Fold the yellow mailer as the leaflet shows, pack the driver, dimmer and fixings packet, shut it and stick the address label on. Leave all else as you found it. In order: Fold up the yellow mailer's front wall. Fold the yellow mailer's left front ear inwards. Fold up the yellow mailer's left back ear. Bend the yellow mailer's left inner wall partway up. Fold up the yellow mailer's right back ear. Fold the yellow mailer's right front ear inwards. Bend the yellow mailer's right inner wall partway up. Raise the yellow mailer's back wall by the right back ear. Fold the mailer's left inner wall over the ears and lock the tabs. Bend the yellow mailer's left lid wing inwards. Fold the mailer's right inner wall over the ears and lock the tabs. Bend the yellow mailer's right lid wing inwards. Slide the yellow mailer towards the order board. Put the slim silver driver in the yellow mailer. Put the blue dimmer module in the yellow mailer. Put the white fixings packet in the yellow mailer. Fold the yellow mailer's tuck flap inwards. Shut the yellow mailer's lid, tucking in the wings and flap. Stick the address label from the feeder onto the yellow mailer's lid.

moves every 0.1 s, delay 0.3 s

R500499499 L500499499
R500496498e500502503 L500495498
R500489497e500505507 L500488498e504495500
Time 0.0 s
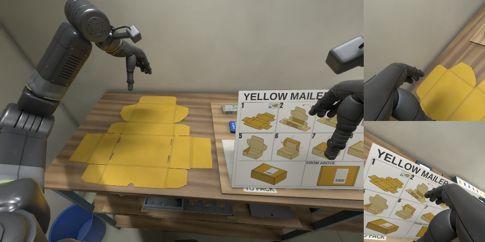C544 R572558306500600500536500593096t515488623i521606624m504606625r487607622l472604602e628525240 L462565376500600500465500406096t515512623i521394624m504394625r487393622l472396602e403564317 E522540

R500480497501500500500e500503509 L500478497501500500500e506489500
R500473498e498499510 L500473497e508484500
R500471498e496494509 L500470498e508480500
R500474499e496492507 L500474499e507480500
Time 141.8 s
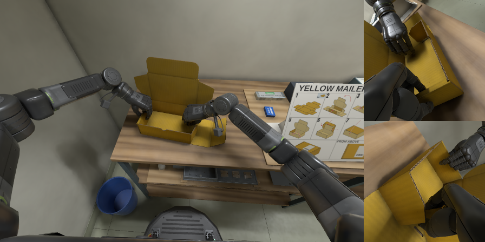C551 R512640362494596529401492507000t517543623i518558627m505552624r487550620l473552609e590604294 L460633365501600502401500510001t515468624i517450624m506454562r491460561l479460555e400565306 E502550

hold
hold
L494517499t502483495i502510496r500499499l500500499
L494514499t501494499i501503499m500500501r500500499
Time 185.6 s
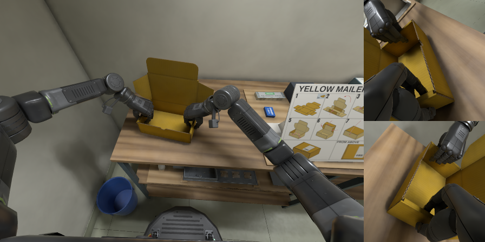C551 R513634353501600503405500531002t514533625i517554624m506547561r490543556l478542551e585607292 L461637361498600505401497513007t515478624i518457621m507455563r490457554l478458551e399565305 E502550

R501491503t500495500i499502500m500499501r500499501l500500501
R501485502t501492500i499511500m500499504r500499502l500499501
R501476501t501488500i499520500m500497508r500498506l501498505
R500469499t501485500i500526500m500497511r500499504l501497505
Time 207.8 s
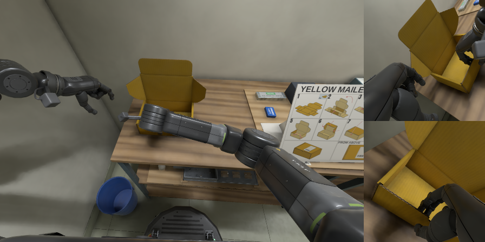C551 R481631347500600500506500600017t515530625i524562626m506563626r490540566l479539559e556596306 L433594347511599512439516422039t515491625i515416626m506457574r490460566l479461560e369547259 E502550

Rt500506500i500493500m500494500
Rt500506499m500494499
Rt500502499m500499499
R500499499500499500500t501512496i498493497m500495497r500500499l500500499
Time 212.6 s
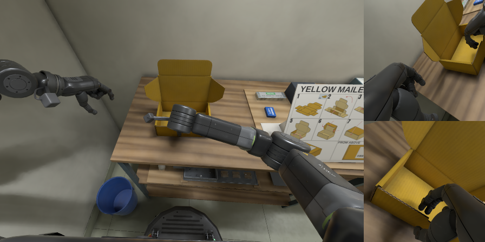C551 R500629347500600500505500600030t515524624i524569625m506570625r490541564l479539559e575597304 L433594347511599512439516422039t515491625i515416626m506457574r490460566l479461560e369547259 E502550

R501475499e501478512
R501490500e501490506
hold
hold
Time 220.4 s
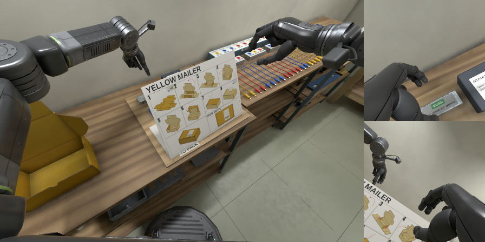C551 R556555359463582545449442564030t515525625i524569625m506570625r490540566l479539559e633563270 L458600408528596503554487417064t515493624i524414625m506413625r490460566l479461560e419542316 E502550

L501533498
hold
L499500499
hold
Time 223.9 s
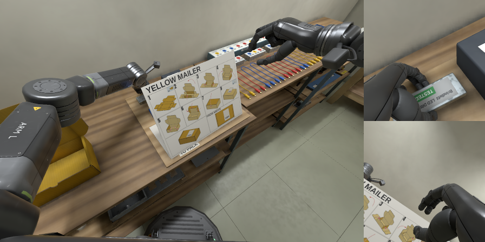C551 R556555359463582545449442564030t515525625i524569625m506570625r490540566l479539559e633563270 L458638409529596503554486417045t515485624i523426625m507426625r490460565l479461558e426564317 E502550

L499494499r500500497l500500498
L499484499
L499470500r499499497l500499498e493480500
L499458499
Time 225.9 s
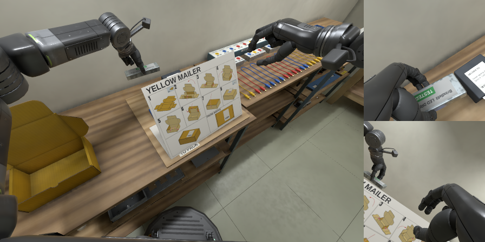C551 R556555359463582545449442564030t515525625i524569625m506570625r490540566l479539559e633563270 L457592402528596502541490409043t514484624i523427625m506427625r490458556l478458551e411539312 E502550

L497446484501508501500e494479489
L496452479501508501500e490484488
L494462471501508500500e482487483
L492473463501508500500e474492478
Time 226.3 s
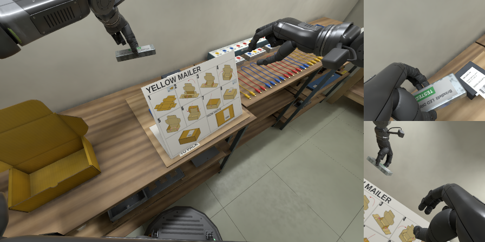C551 R556555359463582545449442564030t515525625i524569625m506570625r490540566l479539559e633563270 L456569398528596500530491405043t514484624i523427625m506427625r490458556l478458551e407529307 E502550

L490485454501508500500e467498473
L489493447501508500500e463504469
L488497444501508500500e463506466
L488499443501509500500e466508465
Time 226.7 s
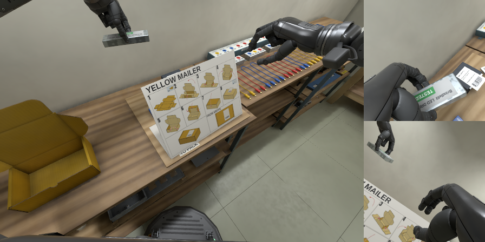C551 R556554359463582545449442564030t515525625i524569625m506570625r490540566l479539559e633563270 L455553387527596499520494402043t514484624i523427625m506427625r490458556l478458551e400523300 E502550

L489498443501509500500e469510465
L490499446501508500500e473511466
L494499465
hold
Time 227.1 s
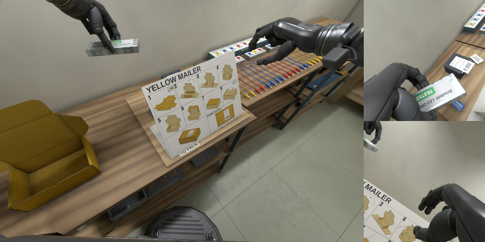C551 R556554359463582545449442564030t515525625i524569625m506570625r490540566l479539559e634563271 L451552365526596498508496400043t514484624i523427625m506427625r490458556l478458551e386525287 E502550

hold
L501499501
hold
hold
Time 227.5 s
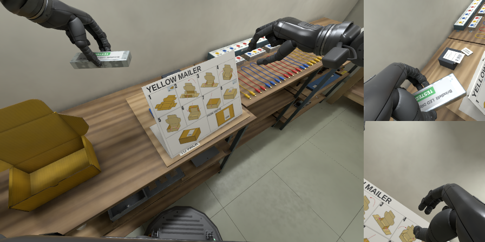C551 R556554360463582545449442564030t515525625i524569625m506570625r490540566l479539559e634563271 L448552351526597498501498400043t514484624i523427625m506427625r490458556l478458551e379529278 E502550

hold
hold
L500498499
hold
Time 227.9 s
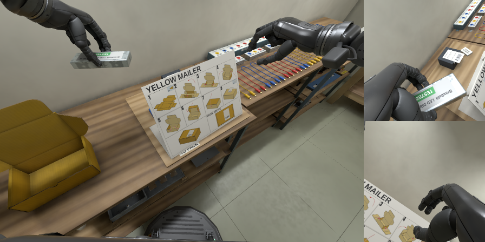C551 R556554359463582545449442564030t515525625i524569625m506570625r490540566l479539559e633563271 L448552351526597497501497400043t514484624i523427625m506427625r490458556l478458551e379528277 E502550

hold
B500500503
B500500512
B500500526
L499498499 B500501540
B500501551
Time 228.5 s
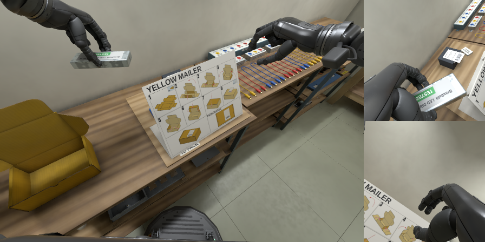C551 R556554359463582545449442564030t515525625i524569625m506570625r490540566l479539559e633563271 L448552351526597497501497400043t514484624i523427625m506427625r490458556l478458551e379528278 E502550

B500501560
B500501568
B500501573
B500501576
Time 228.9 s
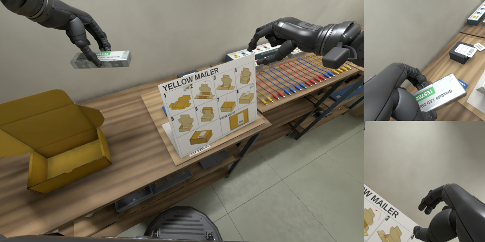C551 R556554359463582545449442564030t515525625i524569625m506570625r490540566l479539559e633563271 L448552351526597497501497400043t514484624i523427625m506427625r490458556l478458551e379528278 E502550

B500501575
B501501572
B501501566
B500501558
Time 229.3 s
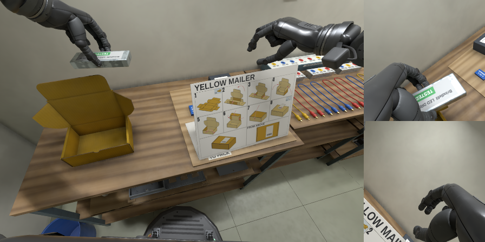C551 R556554359463582545449442564030t515525625i524569625m506570625r490540566l479539559e633563271 L448552351526596497501497400043t514484624i523427625m506427625r490458556l478458551e379528278 E502550

B500500548
B500500536
B500500522
B500500510
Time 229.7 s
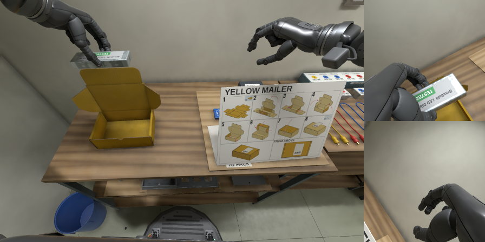C551 R556554359464582544449442564030t515525625i524569625m506570625r490540566l479539559e634563271 L448552351526596497501497400043t514484624i523427625m506427625r490458556l478458551e379528277 E502550

hold
hold
L500498499
hold
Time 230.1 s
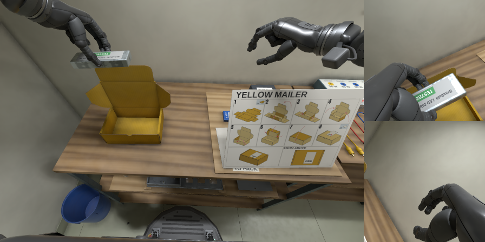C551 R556554359464582545449442564030t515525625i524569625m506570625r490540566l479539559e634563271 L448552351526596497501497400043t514484624i523427625m506427625r490458556l478458551e379529278 E502550

hold
L500520499
L500542500
L500556500
L500553501500501500500
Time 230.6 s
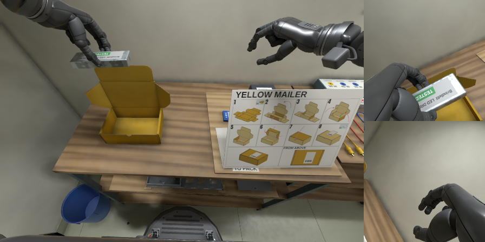C551 R556554359463582545449442564030t515525625i524569625m506570625r490540566l479539559e634563271 L448552351526597497501497400043t514484624i523427625m506427625r490458556l478458551e379528278 E502550

L501554500e496517499
L501553500e497513499
L501552500
L500552500
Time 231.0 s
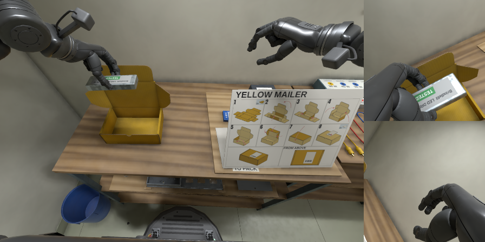C551 R556554359464582545449442564030t515525625i524569625m506570625r490540566l479539559e634563271 L448571351526597497501496400043t514484624i523427625m506427625r490458556l478458551e376536277 E502550

L500553500
L500549500501501500500
L501531500
L500511499
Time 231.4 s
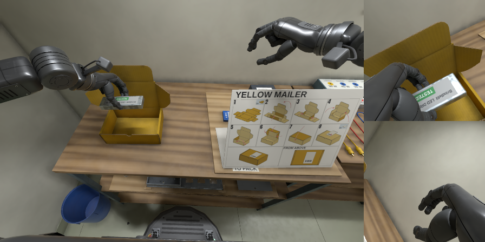C551 R556554359463582545449442564030t515525625i524569625m506570625r490540566l479539559e633563271 L449597352526597496500496400043t514484624i523427625m506427625r490458556l478458551e376542277 E502550

hold
hold
hold
L500517506
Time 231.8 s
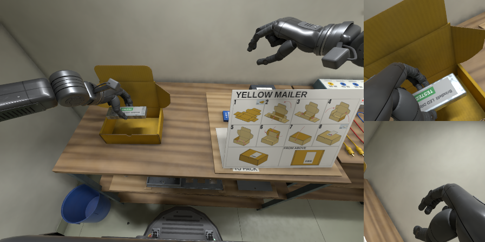C551 R556554359464582545449442564030t515525625i524569625m506570625r490540566l479539559e634563271 L449608352526597497499497400043t514484624i523427625m506427625r490458556l478458551e376548278 E502550

L500537512e508509514
L500550510
L500547505
L500541500
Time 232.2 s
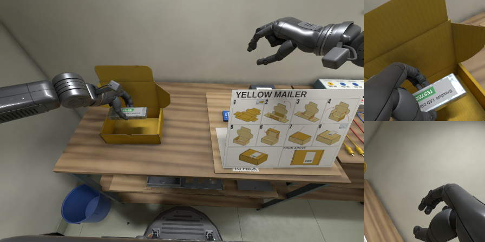C551 R556554360463582545449442564030t515525625i524569625m506570625r490540566l479539559e633563271 L449613354526597497500497400043t514484624i523427625m506427625r490458556l478458551e376548280 E502550

L499533498
L500523498
L500516499
L500508500
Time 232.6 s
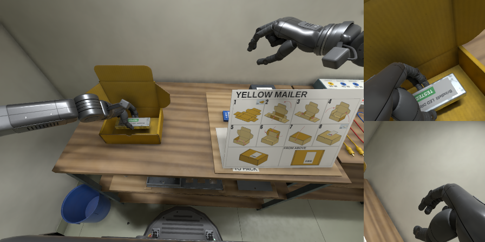C551 R556554359464582545449442564030t515525625i524569625m506570625r490540566l479539559e634563271 L449632355526597497499497400043t514484624i523427625m506427625r490458556l478458551e379555284 E502550

hold
hold
hold
hold
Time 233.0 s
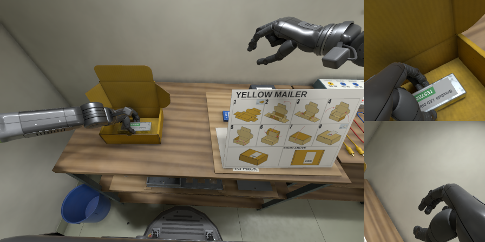C551 R556554359464582545449442564030t515525625i524569625m506570625r490540566l479539559e633563271 L449638355526597497499497400043t514484624i523427625m506427625r490458556l478458551e381559285 E502550

hold
L500497500
hold
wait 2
L500499499t501490499i500505499m500506498
